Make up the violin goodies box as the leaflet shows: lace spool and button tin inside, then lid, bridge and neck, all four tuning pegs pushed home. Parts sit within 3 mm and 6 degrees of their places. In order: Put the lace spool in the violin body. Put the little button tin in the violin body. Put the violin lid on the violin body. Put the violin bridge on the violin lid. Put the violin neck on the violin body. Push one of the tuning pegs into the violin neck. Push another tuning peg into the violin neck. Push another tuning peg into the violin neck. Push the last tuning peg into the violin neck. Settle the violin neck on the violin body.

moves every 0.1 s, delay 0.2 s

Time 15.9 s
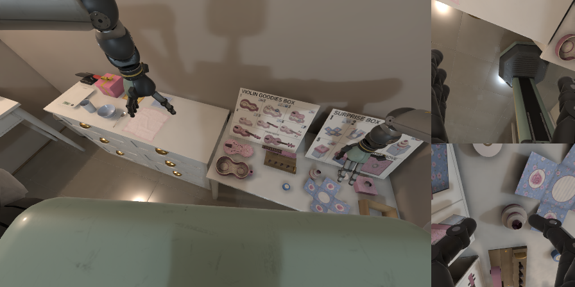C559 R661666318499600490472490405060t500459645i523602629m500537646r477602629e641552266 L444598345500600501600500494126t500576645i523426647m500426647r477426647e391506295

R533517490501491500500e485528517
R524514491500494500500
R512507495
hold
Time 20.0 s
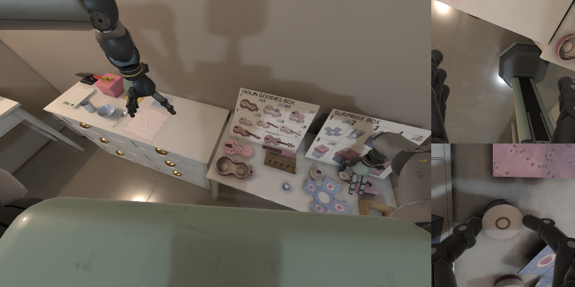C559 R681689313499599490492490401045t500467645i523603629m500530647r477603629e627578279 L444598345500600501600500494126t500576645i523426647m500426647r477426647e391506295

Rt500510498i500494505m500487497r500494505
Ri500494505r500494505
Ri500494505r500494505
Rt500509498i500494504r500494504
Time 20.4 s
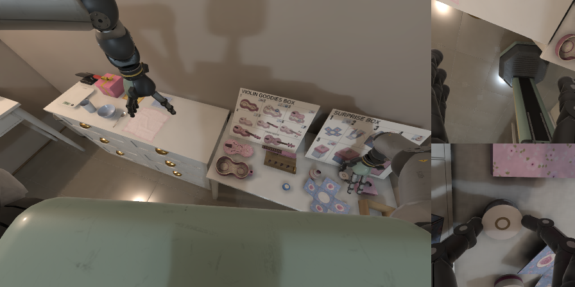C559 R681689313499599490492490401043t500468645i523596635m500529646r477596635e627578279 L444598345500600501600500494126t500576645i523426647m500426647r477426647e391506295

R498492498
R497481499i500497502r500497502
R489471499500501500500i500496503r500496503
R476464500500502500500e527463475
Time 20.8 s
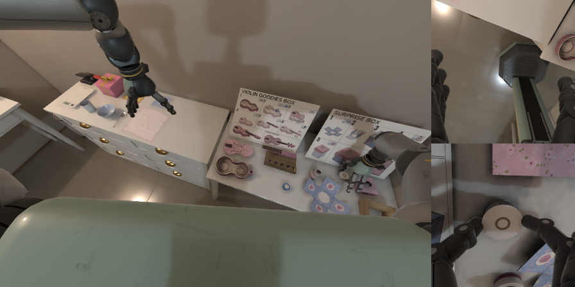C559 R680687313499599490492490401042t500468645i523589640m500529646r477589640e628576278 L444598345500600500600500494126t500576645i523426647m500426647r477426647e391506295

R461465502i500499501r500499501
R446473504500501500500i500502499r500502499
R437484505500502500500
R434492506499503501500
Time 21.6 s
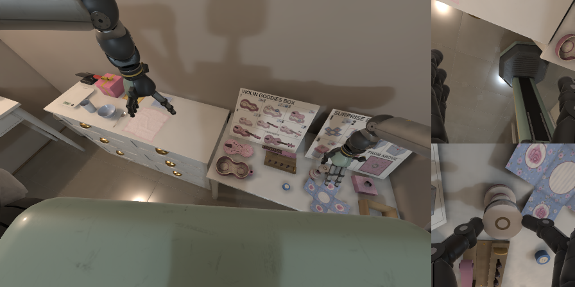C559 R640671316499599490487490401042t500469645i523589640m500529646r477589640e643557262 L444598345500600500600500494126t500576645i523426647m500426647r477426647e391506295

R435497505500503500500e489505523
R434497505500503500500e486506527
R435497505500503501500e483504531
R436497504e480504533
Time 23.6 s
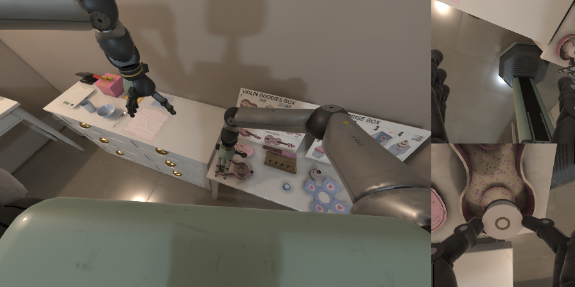C559 R516676327497599490471489405042t500469645i523589640m500529646r477589640e582576311 L444598345500600501600500494126t500576645i523426647m500426647r477426647e392506295

hold
hold
R501499499
R503500499
hold
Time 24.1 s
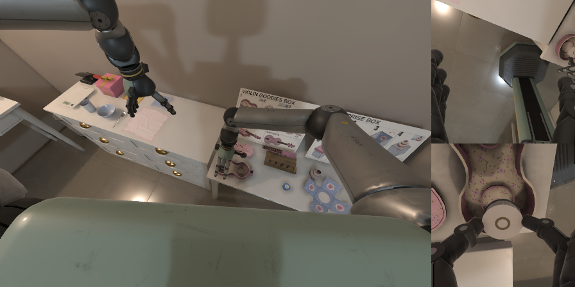C559 R516676327497599490471489405042t500469645i523589640m500529646r477589640e581576311 L444598345500600501600500494126t500576645i523426647m500426647r477426647e392506295

R502500499
hold
hold
R500510500
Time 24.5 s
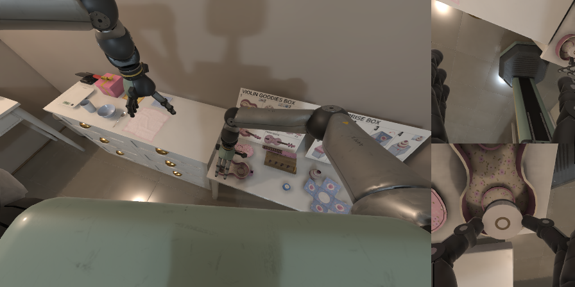C559 R516676327497599490471489405042t500469645i523589640m500529646r477589640e582576311 L444598345500600501600500494126t500576645i523426647m500426647r477426647e392506295

R500520501
R501522500500499499500
R501518500
R501515499
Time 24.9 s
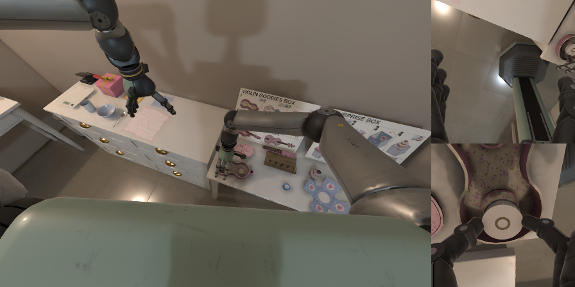C559 R516682327497599490471489405042t500469645i523589640m500529646r477589640e580578310 L444598345500600501600500494126t500576645i523426647m500426647r477426647e392506295

R501510499
R501505498
hold
hold
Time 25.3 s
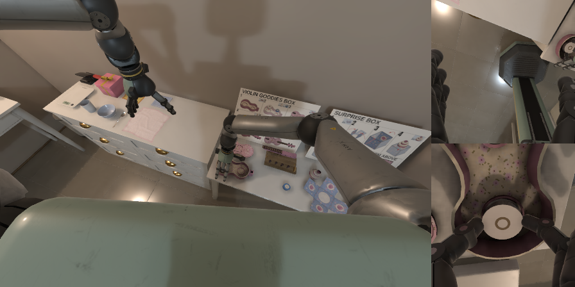C559 R516688327498599490472489405042t500469645i523589640m500529646r477589640e577582309 L444598345500600501600500494126t500576645i523426647m500426647r477426647e392506295

hold
Rt500505499m500493499
Rt500499500m500499500
Rm500501500
Rt500499500
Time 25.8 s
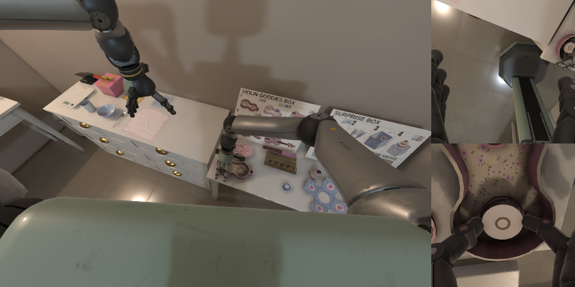C559 R516688327498599490472490405043t500468645i523589640m500529646r477589640e577582309 L444598345500600501600500494126t500576645i523426647m500426647r477426647e392506295

Rt500499500m500501500
Rt500498500
Rt500498500m500501500
Rt500498500
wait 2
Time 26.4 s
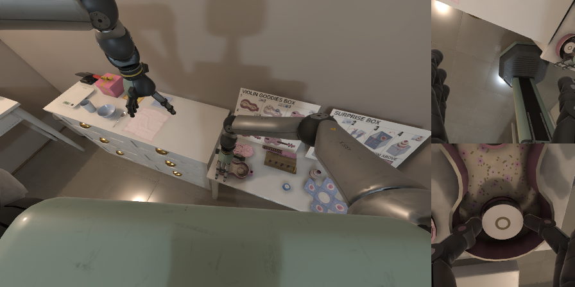C559 R516688327498599490472490405047t500466645i523589640m500531647r477589640e578582309 L444598345500600501600500494126t500576645i523426647m500426647r477426647e392506295

R500491499
R500481499
R501477500i500505496m500501500r500505496
R502478499i500507495r500507495
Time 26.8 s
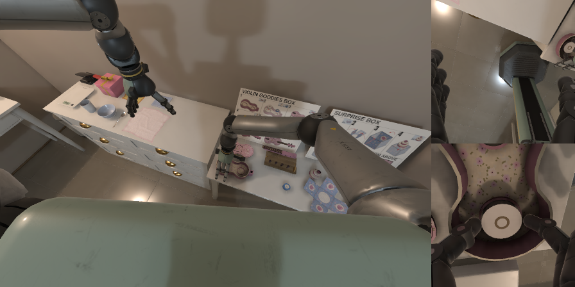C559 R516688327498599490472490405048t500465645i523589640m500532647r477589640e578581309 L444598345500600501600500494126t500576645i523426647m500426647r477426647e392506295

R507478497500499501500i500508494r500508494
R516479493500498500500i500509493r500509493
R532485488500496500500i500505496r500505496
R547492482500493500500e543489489
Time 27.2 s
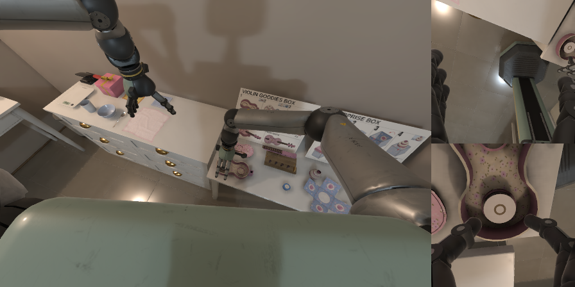C559 R517677327497599490472490404049t500465645i523596635m500532647r477596635e582577310 L444598345500600500600500494126t500576645i523426647m500426647r477426647e392506295

R557498478499491500500i500503497r500503497e549489483
R560501477499490500500
R561504476500490500500i500503497r500503497
R561505476500489500500
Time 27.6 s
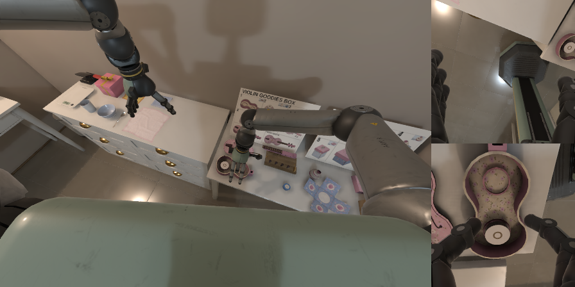C559 R535673320499599490481490402049t500465645i523600631m500532647r477600631e599572305 L444598345500600500600500494126t500576645i523426647m500426647r477426647e392506295

R559505477499489500500
R560505477499489500500
R560505477499489500500i500504496r500504496e537487464
R559504477499490500500
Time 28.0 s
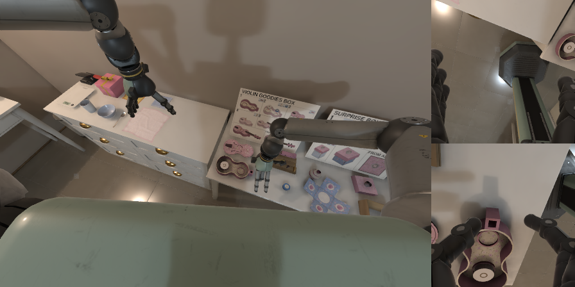C559 R561675311500599489498489401049t500465645i523600632m500532647r477600632e620569292 L444598345500600501600500494126t500576645i523426647m500426647r477426647e391506295

R553503479500492500500
R546503481500494500500
R537503486500495499500
R530502489500496499500
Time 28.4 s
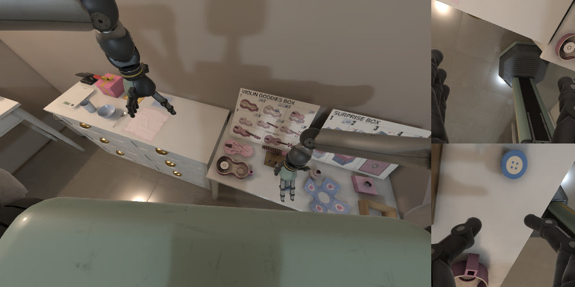C559 R586678301501599488512488401049t500465645i523600631m500532647r477600631e635564275 L444598345500600500600500494126t500576645i523426647m500426647r477426647e391506295

R515500494
hold
hold
hold
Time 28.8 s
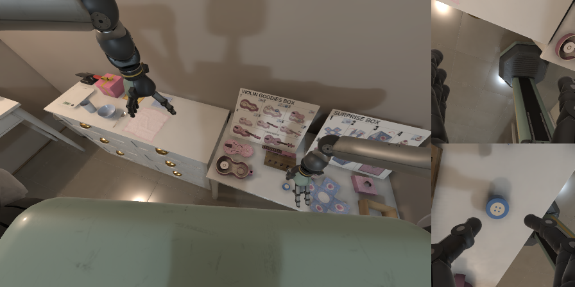C559 R599679297503599488518488402049t500465645i523600631m500532647r477600631e640562266 L444598345500600501600500494126t500576645i523426647m500426647r477426647e391506296

hold
hold
R499499499
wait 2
R499499500
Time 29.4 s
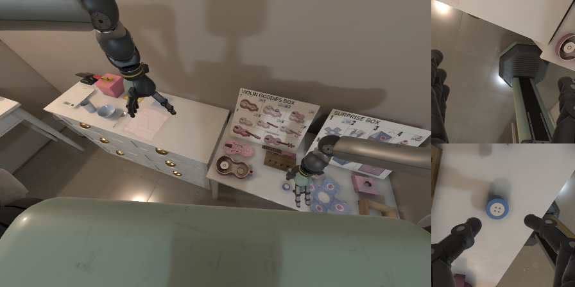C559 R599679297503599488517488402049t500465645i523600631m500532647r477600631e640562266 L444598345500600501600500494126t500576645i523426647m500426647r477426647e391506296

hold
R499501499
R498510500
R497519501
R498521500499500500500
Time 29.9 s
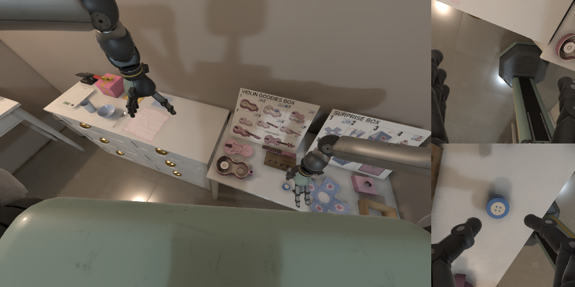C559 R598679297503599488517488402049t500465645i523600631m500532647r477600631e640562266 L444598345500600501600500494126t500576645i523426647m500426647r477426647e391506295

R499518499
R499514499
R500510499
R500505498
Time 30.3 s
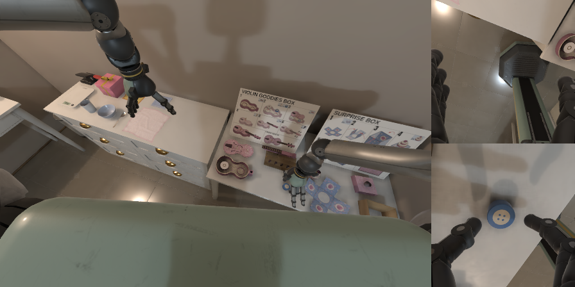C559 R598688297503599487517487402049t500465645i523600631m500532647r477600631e637566270 L444598345500600500600500494126t500576645i523426647m500426647r477426647e391506295

hold
hold
Rt500501500i500503498m500498500r500503498
Rt500505500m500495500
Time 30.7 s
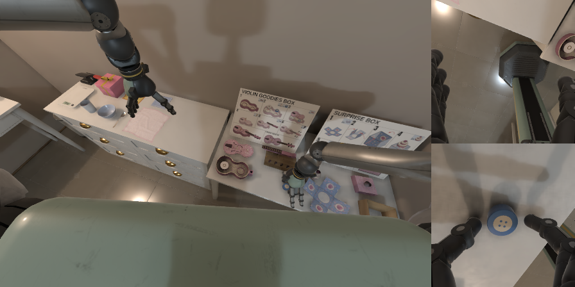C559 R598690298502599488517487402049t500465645i523600631m500532647r477600631e637568270 L444598345500600501600500494126t500576645i523426647m500426647r477426647e391506296

Rt500508500m500492500
Rt500510500m500495500
Rt500505500m500495500
Rt500505500m500496500
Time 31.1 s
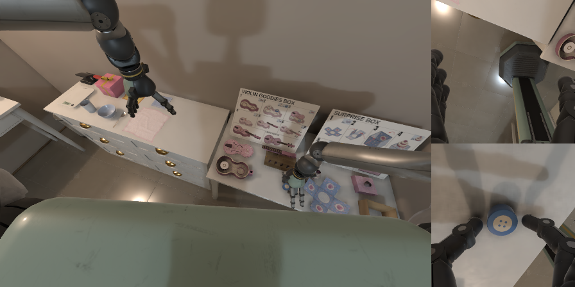C559 R598690297502599488517487402042t500468645i523602630m500528647r477602630e637568270 L444598345500600500600500494126t500576645i523426647m500426647r477426647e391506295

Rt500502499i500499501m500496499r500499501
Rt500504499i500495504m500493498r500495504
Ri500494505r500494505
Rt500504499i500494505r500494505
Ri500494505r500494505
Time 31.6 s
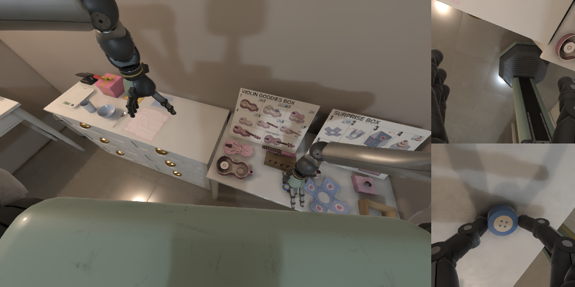C559 R598690297503599487517487402033t500474645i523602630m500524646r477602630e637568270 L444598345500600501600500494126t500576645i523426647m500426647r477426647e391506295

Ri500494505r500494505
Ri500495504r500494504
R499498500i500498501r500498501
R498489500501499500500i500501499e501493502
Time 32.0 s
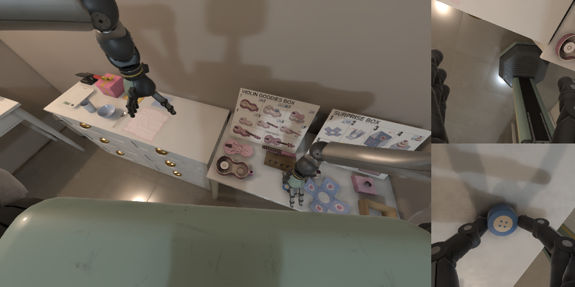C559 R598690297503599487517487402032t500474644i523594636m500523646r477594636e637568270 L444598345500600501600500494126t500576645i523426647m500426647r477426647e391506295

R494480501501497500500r500498501
R483476506500491500500i500498501r500496502
R469475511500484500500
R455480517500477499500
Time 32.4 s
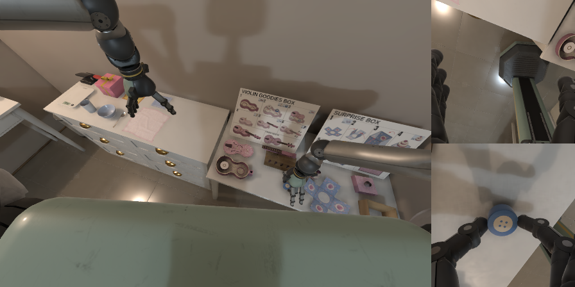C559 R597687298503599488519488403032t500474644i523592638m500523646r477591638e637565270 L444598345500600500600500494126t500576645i523426647m500426647r477426647e391506295

R446486520499471498500i500497502r500499501
R443491520499468498500e453505554
R442494521499467498500
R444496519498468498500
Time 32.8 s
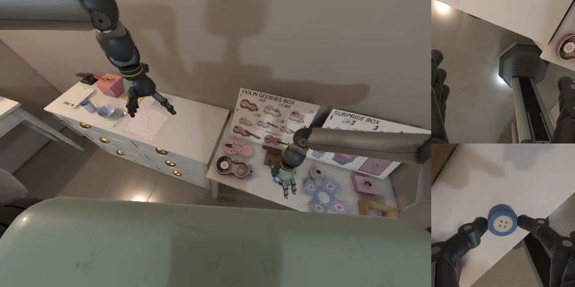C559 R582678304506599490545488411032t500474644i523590639m500523646r477587640e628565285 L444598345500600501600500494126t500576645i523426647m500426647r477426647e391506296

R445497519498470498500
R451499517498475498500e438494536
R457500515498480498500e444491528
R466500513499485499500e457497517
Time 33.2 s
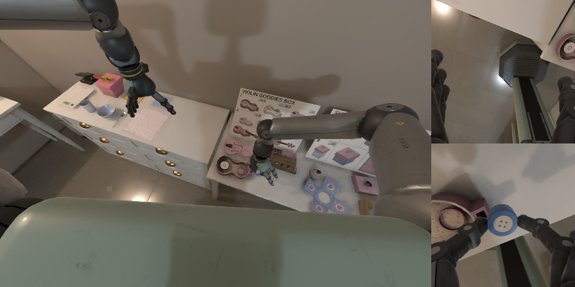C559 R555676314515599493584483448032t500474644i523588640m500523646r477587641e605567304 L444598345500600500600500494126t500576645i523426647m500426647r477426647e392506295

R473501508499489499500
R486501504
hold
R501499499500500501500
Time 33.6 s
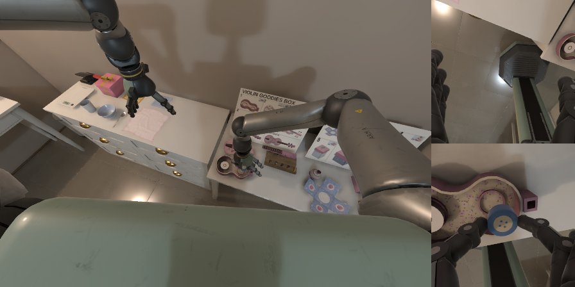C559 R541676319519598494593480469032t500474644i523588640m500523646r477587641e585565313 L444598345500600500600500494126t500576645i523426647m500426647r477426647e392506295

R501499499
hold
hold
hold
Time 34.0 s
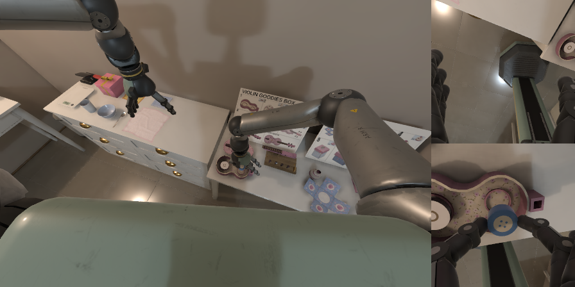C559 R538676320519598494594480472032t500474644i523588640m500523646r477587641e583565314 L444598345500600501600500494126t500576645i523426647m500426647r477426647e392506295

R501500499
R502500498
hold
hold
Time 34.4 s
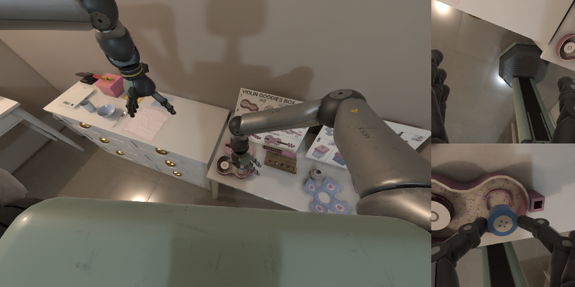C559 R538676320519598494594480471032t500474644i523588640m500523646r477587641e584565313 L444598345500600500600500494126t500576645i523426647m500426647r477426647e392506295

hold
R502510500
R502521500500500499500
R502522499
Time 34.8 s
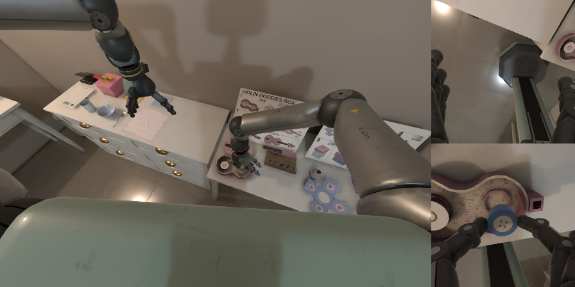C559 R539676320519598494594480471032t500474644i523588640m500523646r477587641e584565313 L444598345500600501600500494126t500576645i523426647m500426647r477426647e392506295

R501519499500500500500
R501515499
R501510498
R501505499
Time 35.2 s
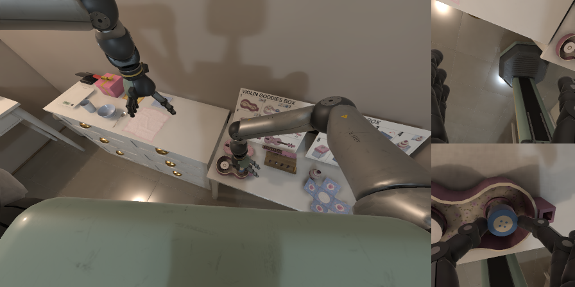C559 R539684320520598494593479471032t500474644i523588640m500523646r477587641e581571312 L444598345500600500600500494126t500576645i523426647m500426647r477426647e392506295

hold
hold
Rt500503499i500499500m500496499
Rt500501500i500499500m500499500
Rt500499500i500501500m500501500
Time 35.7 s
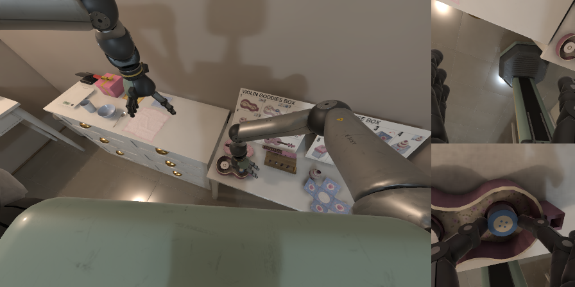C559 R539688320520598494594479471032t500474644i523588640m500523646r477587641e581573312 L444598345500600501600500494126t500576645i523426647m500426647r477426647e392506295

Ri500501500
Rt500499500m500501500
Rt500498500
Rt500498500m500502500
